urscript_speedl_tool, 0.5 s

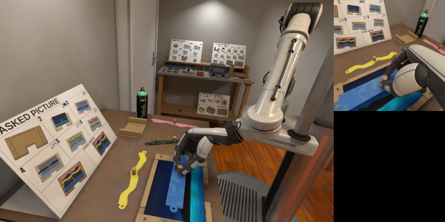R 86 426 466, -43 86 -28, -56 0 83, 0, tips 29 52 177, 30 82 175, 8 51 102, -13 47 96, -28 48 88. Base. Camera 519, 3 43 90, 100 -7 0

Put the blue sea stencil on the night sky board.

speedl(in_tool([-0.103, -0.105, -0.006, 0.00, 0.00, 0.01]), a=5)
rq_move(255)
set_thumb([0.000, 0.000, 0.000])
set_index([0.000, 0.000, 0.000])
set_middle([0.000, 0.000, 0.000])
set_ring([0.000, 0.000, 0.000])
set_little([0.000, 0.000, 0.000])
set_base([0.000, 0.000, 0.000])
